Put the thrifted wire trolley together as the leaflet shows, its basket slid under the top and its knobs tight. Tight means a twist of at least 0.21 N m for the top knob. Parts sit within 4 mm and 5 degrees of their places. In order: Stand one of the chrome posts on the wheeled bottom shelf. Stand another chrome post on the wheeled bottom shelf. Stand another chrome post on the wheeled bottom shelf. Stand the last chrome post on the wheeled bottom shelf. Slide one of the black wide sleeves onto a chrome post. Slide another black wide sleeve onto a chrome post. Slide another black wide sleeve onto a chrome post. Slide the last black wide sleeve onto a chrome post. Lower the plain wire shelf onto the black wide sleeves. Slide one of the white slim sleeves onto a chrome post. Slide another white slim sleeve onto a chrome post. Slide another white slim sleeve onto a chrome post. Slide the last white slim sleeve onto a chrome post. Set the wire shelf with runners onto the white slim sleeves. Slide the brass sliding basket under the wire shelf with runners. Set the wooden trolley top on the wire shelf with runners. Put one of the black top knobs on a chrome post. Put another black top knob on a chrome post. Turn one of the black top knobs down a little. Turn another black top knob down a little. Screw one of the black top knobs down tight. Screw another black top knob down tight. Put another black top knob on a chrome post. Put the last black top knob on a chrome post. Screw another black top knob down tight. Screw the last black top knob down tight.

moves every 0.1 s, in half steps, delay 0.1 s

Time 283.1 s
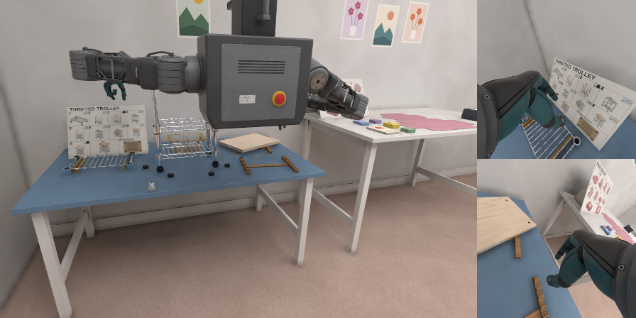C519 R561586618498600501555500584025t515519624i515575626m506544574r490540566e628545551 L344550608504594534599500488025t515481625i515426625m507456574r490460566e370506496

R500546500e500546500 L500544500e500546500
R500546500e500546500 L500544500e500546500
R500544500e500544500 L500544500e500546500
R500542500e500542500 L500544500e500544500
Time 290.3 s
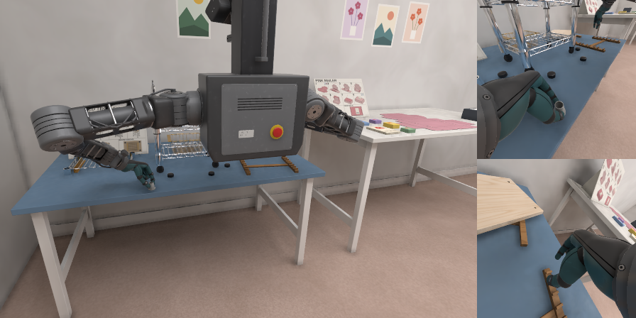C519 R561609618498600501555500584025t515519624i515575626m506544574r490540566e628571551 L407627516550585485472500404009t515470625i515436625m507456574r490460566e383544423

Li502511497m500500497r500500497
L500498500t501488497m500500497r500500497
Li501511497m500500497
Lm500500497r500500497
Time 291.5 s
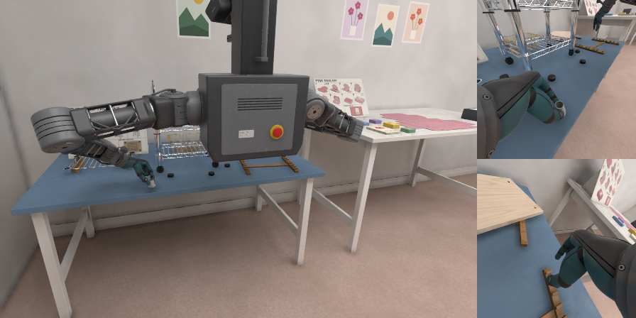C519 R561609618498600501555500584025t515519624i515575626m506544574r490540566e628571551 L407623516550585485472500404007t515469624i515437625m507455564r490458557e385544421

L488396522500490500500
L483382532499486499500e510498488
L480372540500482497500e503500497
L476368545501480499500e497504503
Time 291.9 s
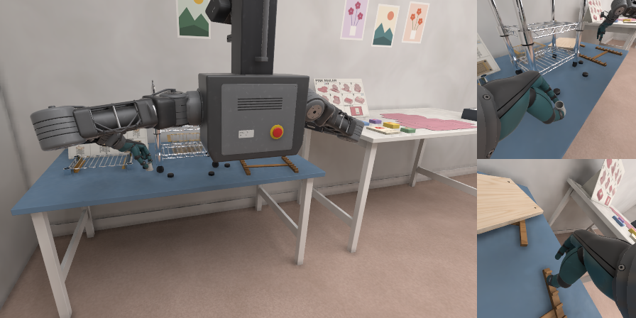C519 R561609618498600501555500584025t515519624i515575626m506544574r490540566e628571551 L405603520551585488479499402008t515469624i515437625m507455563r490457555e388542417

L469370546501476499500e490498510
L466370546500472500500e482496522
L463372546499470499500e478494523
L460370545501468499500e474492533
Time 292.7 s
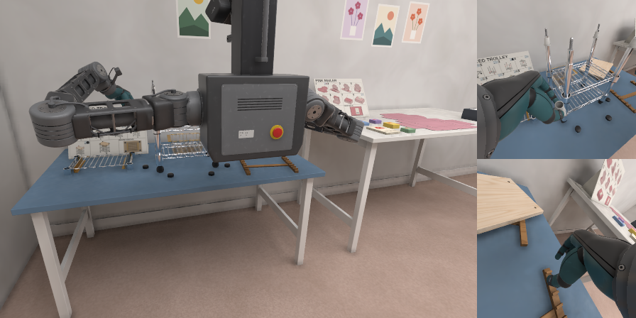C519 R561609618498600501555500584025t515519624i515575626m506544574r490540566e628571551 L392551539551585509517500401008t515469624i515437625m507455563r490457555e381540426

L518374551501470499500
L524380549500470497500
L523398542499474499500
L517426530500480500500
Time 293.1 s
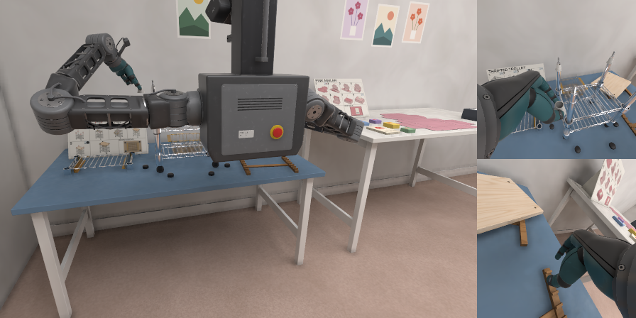C519 R561609618498600501555500584025t515519624i515575626m506544574r490540566e628571551 L394526550549585519537500407008t515469624i515437625m507455563r490457555e372535442

L512456519
L504480507501496499500
L501496501
hold
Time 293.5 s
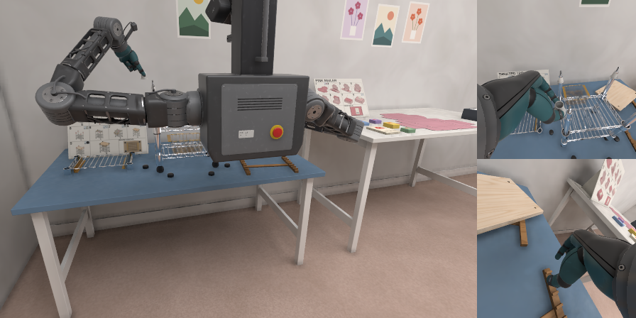C519 R561609618498600501555500584025t515519624i515575626m506544574r490540566e628571551 L396515555547585524546500411008t515469624i515437625m507455563r490457555e369533452

hold
hold
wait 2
L507502507
L514506515
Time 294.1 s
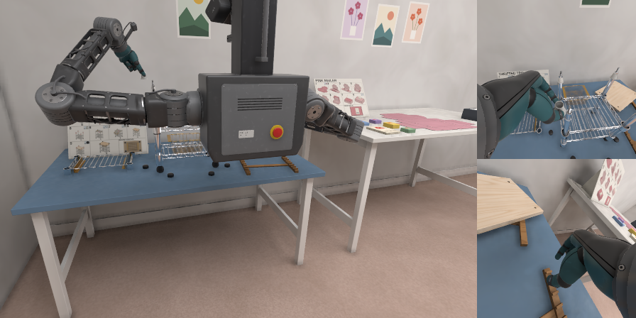C519 R561609618498600501555500584025t515519624i515575626m506544574r490540566e628571551 L396515554547585524546500411008t515469624i515437625m507455563r490457555e369533452

L525510526
L533512532
L530512529
L522508520
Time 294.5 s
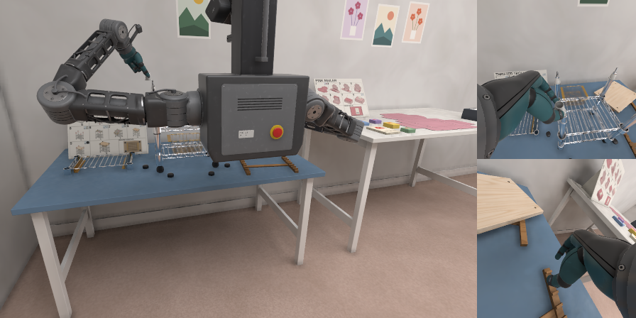C519 R561609618498600501555500584025t515519624i515575626m506544574r490540566e628571551 L401517559547585524546500411008t515469624i515437625m507455563r490457555e368532456

L511504512
hold
hold
hold
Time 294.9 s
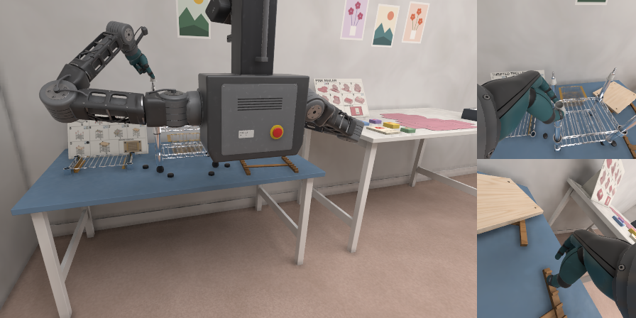C519 R561609618498600501555500584025t515519624i515575626m506544574r490540566e628571551 L404518562547585524546500411008t515469624i515437625m507455563r490457555e368532459

L499502499
L499506499499498501500
L499512499497498500500
L499512499496500498500
L497512500496500498500
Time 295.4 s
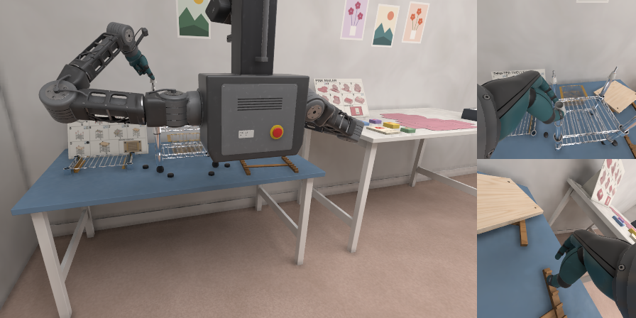C519 R561609618498600501555500584025t515519624i515575626m506544574r490540566e628571551 L404520562547585523547499411008t515469624i515437625m507455563r490457555e368532458

L497512503494500497500
L497512506493500496500
L498512507490500495500
L497510508490500495500
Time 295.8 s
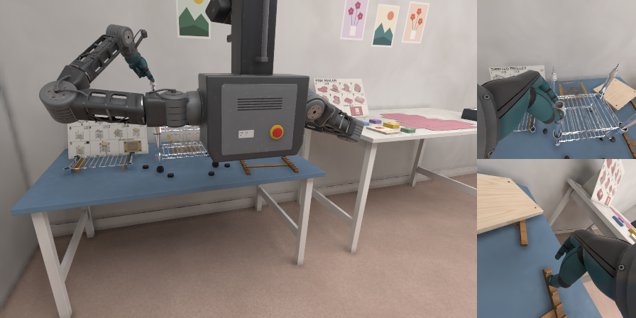C519 R561609618498600501555500584025t515519624i515575626m506544574r490540566e628571551 L403522562549585520546494412008t515469624i515437625m507455563r490457555e368532459

L496510507492500497500
L496512507492500497500
L498512504492500497500
L498512504493500496500
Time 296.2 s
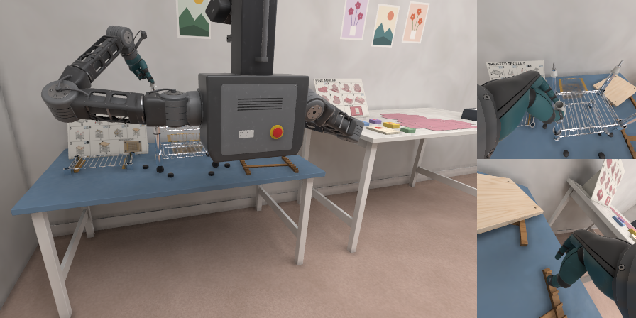C519 R561609618498600501555500584025t515519624i515575626m506544574r490540566e628571551 L403524563551585514546487412008t515469624i515437625m507455563r490457555e367532461

L498510504494500497500
L497510503496500498500
L499508501496500498500
L499508501497500497500
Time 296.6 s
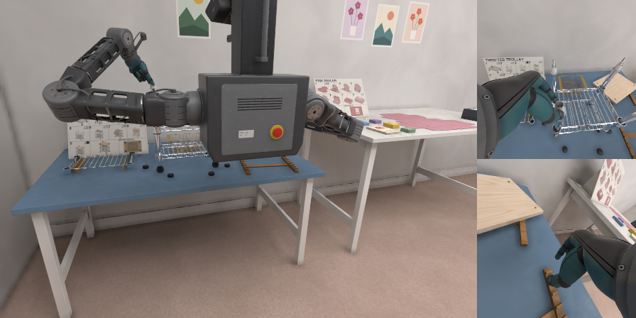C519 R561609618498600501555500584025t515519624i515575626m506544574r490540566e628571551 L402526564553584511546483413008t515469624i515437625m507455563r490457555e367532463

L500508503497500497500
L499508501
L501506499501500501500
L504504493511500506500
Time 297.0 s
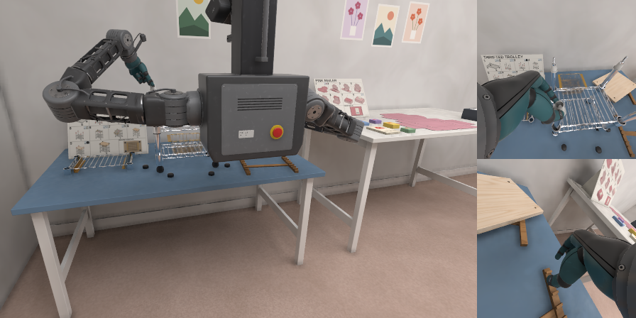C519 R561609618498600501555500584025t515519624i515575626m506544574r490540566e628571551 L402528564554584510546481413008t515469624i515437625m507455563r490457555e367532463

L506506489518500510500
L506506486521500511500
L506506486520500509500
L504504493514500506500
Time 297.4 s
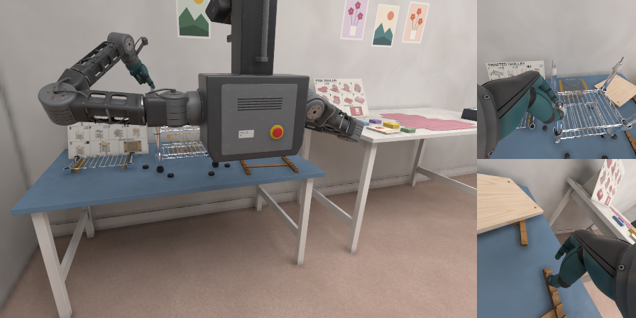C519 R561609618498600501555500584025t515519624i515575626m506544574r490540566e628571551 L403529562549585520546494411008t515469624i515437625m507455563r490457555e368533456

hold
L500500500
hold
hold
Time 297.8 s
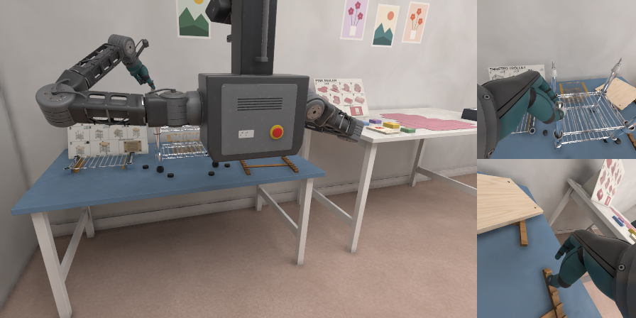C519 R561609618498600501555500584025t515519624i515575626m506544574r490540566e628571551 L403529561547585523546499411008t515469624i515437625m507455563r490457555e369533452

hold
L500510500
L500520500
L500528500
L500528500
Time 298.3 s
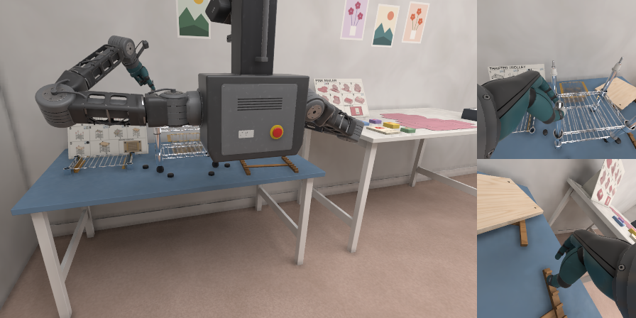C519 R561609618498600501555500584025t515519624i515575626m506544574r490540566e628571551 L403531561547585523546499411008t515469624i515437625m507455563r490457555e369534451

L500522500
L500514500
hold
L500504500
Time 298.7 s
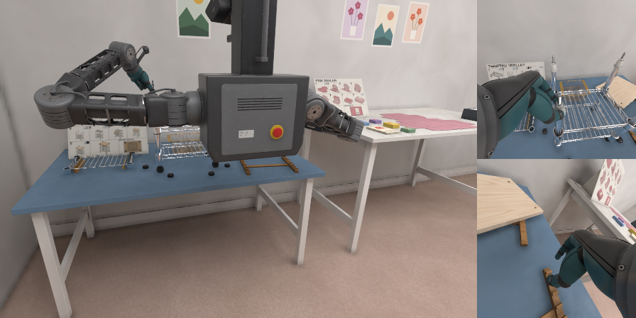C519 R561609618498600501555500584025t515519624i515575626m506544574r490540566e628571551 L403535561547585523546499411008t515469624i515437625m507455563r490457555e370534448

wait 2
Lt501494499i501506499
Lt499500500i500501500
Lt500502500i500498500
L501502501t500504500i500496500
Lt500510500i500489500m500500502r500501503
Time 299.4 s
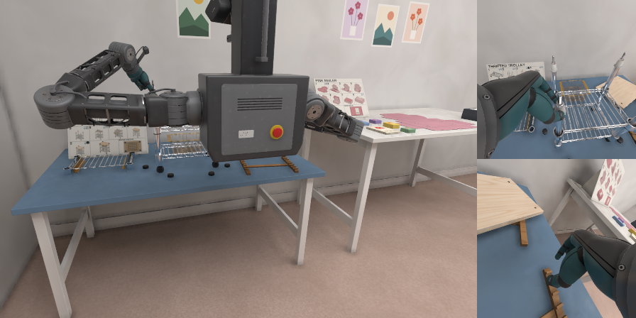C519 R561609618498600501555500584025t515519624i515575626m506544574r490540566e628571551 L403536561547585523546499411011t515471625i515436626m507455563r490457555e370534448

Lt500511500i500489500m500501506r500501505
Lt500508500i500493500m499502508r500501506
Lt500503500m499501507r500501506
Li500501500m499500505r500501505
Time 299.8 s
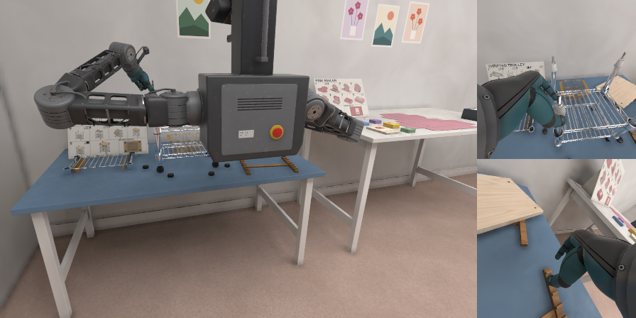C519 R561609618498600501555500584025t515519624i515575626m506544574r490540566e628571551 L403536561547585523546499411025t515481625i515425626m506456570r490459561e370534448

Lm500500503r500501504
hold
hold
L494498497
L486492491
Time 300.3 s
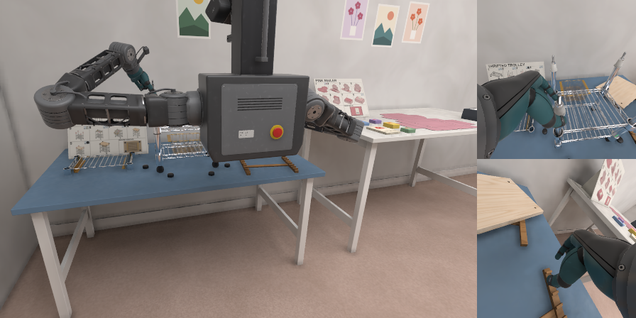C519 R561609618498600501555500584025t515519624i515575626m506544574r490540566e628571551 L403536561547585523546499411025t515481625i515426626m506457574r490460566e370534448

L472486482
L458478470e505506476
L453474450499498501500e512510464
L460470422500496503500e523514443
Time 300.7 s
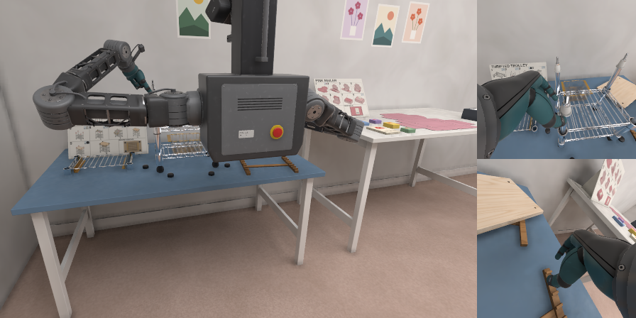C519 R561609618498600501555500584025t515519624i515575626m506544574r490540566e628571551 L399533558547585523546499411025t515481625i515426626m506457574r490460566e371534445

L472472397499494501500
L484470375499494501500
L494462371
L502448374499496501500e540526440
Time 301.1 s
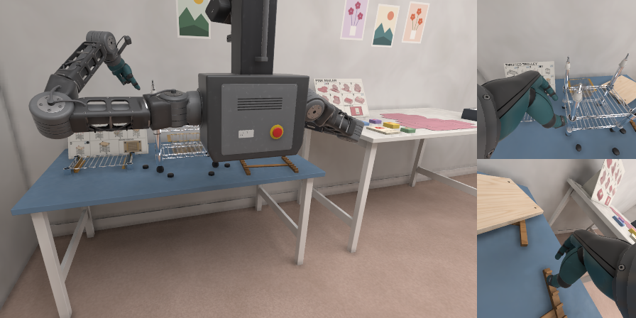C519 R561609618498600501555500584025t515519624i515575626m506544574r490540566e628571551 L392527540545586525549499413025t515481625i515426626m506457574r490460566e377538431

L513440386e527522464
L526438393499496501500e518516478
L534448410497496500500e509510489
L532464432497494500500e504506496
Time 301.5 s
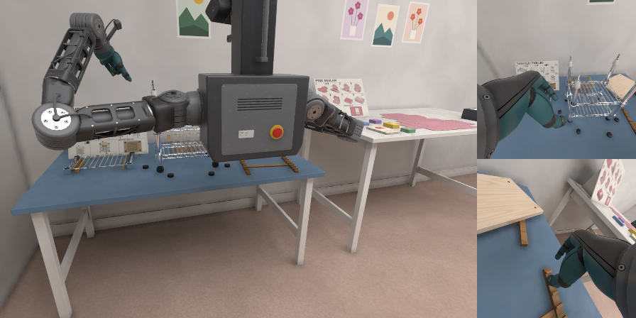C519 R561609618498600501555500584025t515519624i515575626m506544574r490540566e628571551 L394516516544586526552500415025t515481625i515426626m506457574r490460566e384543421

L522480460
hold
L503498497500500500500
hold
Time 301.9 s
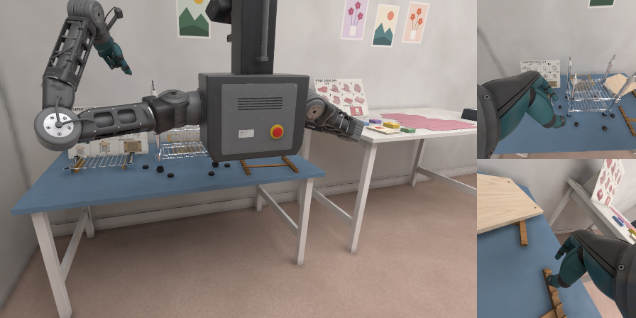C519 R561609618498600501555500584025t515519624i515575626m506544574r490540566e628571551 L399511507543586527554499416025t515481625i515426626m506457574r490460566e385544421

hold
hold
B500498494
B500496484
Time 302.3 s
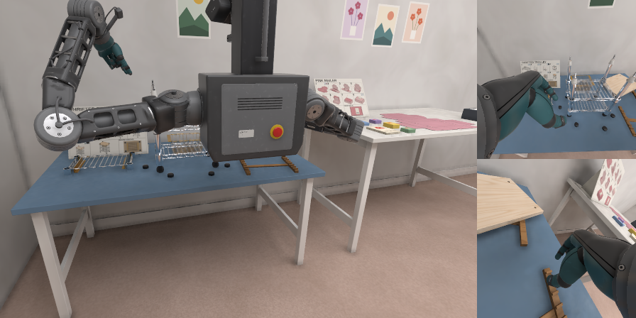C519 R561609618498600501555500584025t515519624i515575626m506544574r490540566e628571551 L399511507543586527555499416025t515481625i515426626m506457574r490460566e385544420

B500493471
B500490459
B500486447
B501484438
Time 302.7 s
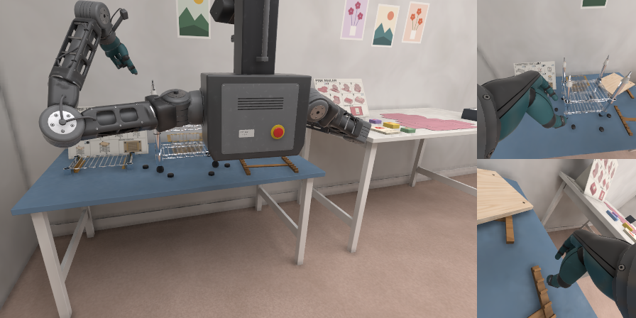C519 R573609615498600502560500580025t515519624i515575626m506544574r490540566e635571543 L403511515545586524549499413025t515481625i515426626m506457574r490460566e384544430

B502482430
B503480423
B505479418
B506479415
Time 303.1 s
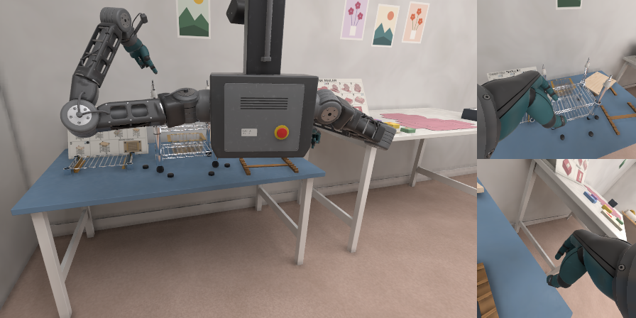C519 R603609603498600502574500567025t515519624i515575626m506544574r490540566e651571521 L418511537548586515531499405025t515481625i515426626m506457574r490460566e383544457

B507479415
B508479416
B509481419
B509483424
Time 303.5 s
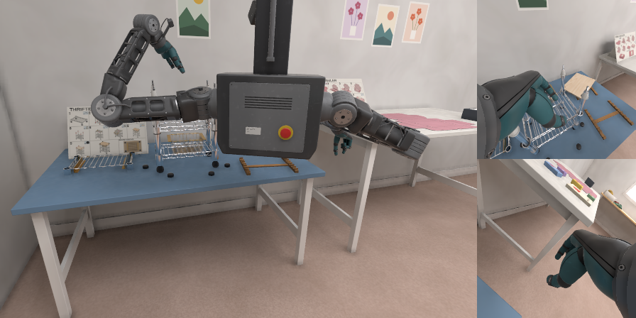C519 R637609583499600502588500548025t515519624i515575626m506544574r490540566e664571492 L441511562551586503508499400025t515481625i515426626m506457574r490460566e388544493

B509485431
B509487439
B508490448
B507492459
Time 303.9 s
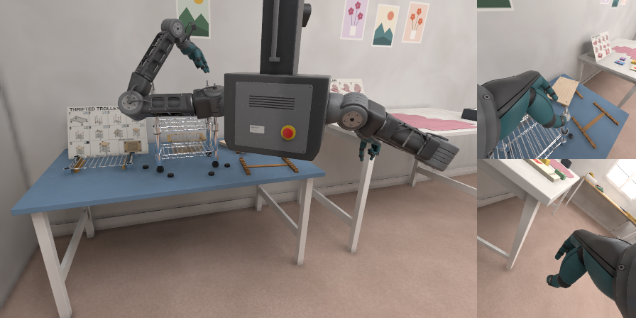C519 R661609562499600503596500530025t515519624i515575626m506544574r490540566e669571467 L465511580550586493488499401025t515481625i515426626m506457574r490460566e399544522

B505495472
B502497485
hold
hold
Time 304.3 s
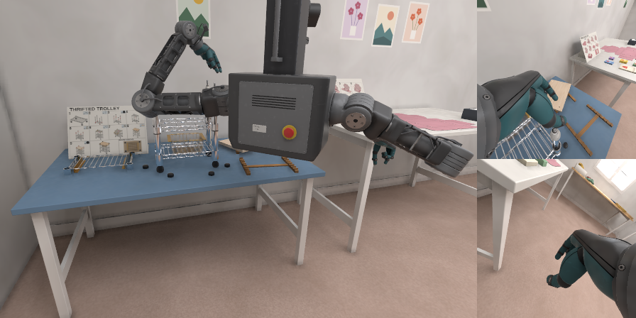C519 R670609551499600503598500521025t515519624i515575626m506544574r490540566e670571456 L476511587550586489480499402025t515481625i515426626m506457574r490460566e406544535

hold
hold
hold
hold
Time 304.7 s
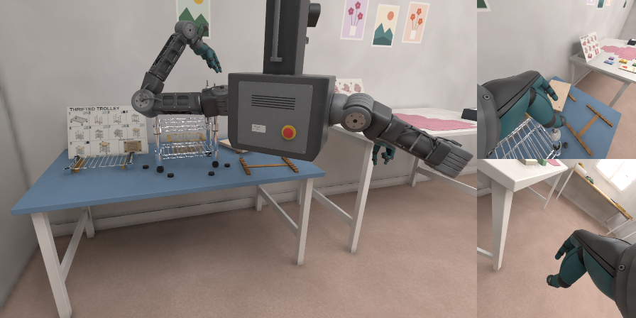C519 R669609551499600503598500521025t515519624i515575626m506544574r490540566e670571456 L476511586550586489480499402025t515481625i515426626m506457574r490460566e405544535

hold
hold
hold
hold
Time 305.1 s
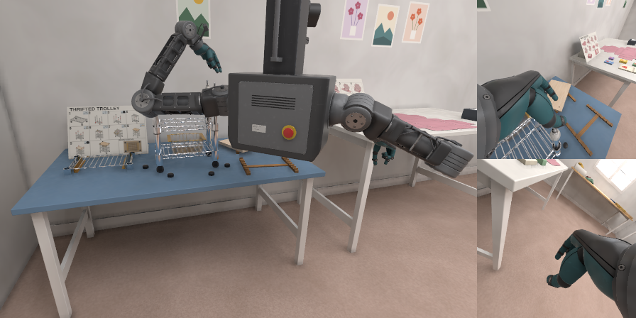C519 R669609551499600503598500521025t515519624i515575626m506544574r490540566e670571456 L476511586550586489480499402025t515481625i515426626m506457574r490460566e406544535

E502499
E518497
E547492
E583486
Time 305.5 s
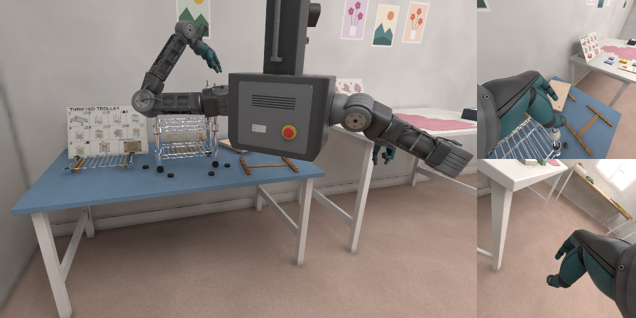C519 R670609551499600503598500521025t515519624i515575626m506544574r490540566e670571456 L476511586550586489480499402025t515481625i515426626m506457574r490460566e406544535

E615481
E635478
E639477
E626479
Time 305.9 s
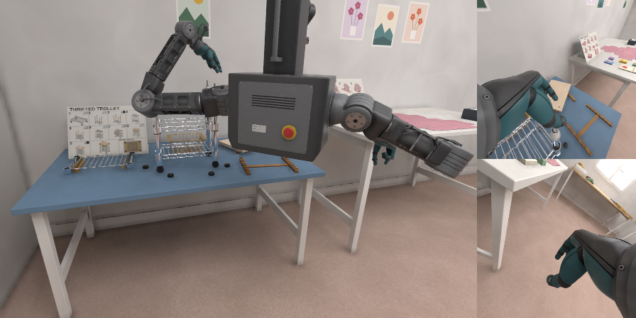C519 R670609551499600503598500521025t515519624i515575626m506544574r490540566e670571456 L476511586550586489480499402025t515481625i515426626m506457574r490460566e406544535

E598483
E561490
hold
hold
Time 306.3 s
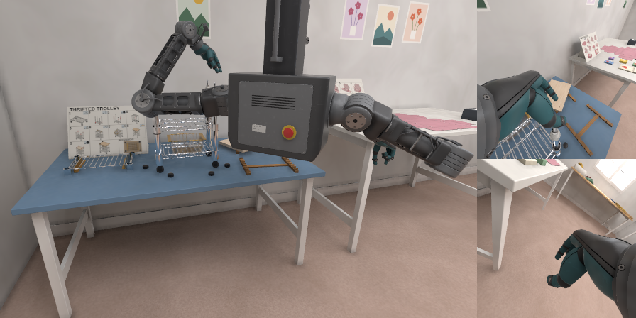C519 R670609551499600503598500521025t515519624i515575626m506544574r490540566e670571456 L476511586550586489480499402025t515481625i515426626m506457574r490460566e406544535

hold
hold
hold
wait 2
Le498488477
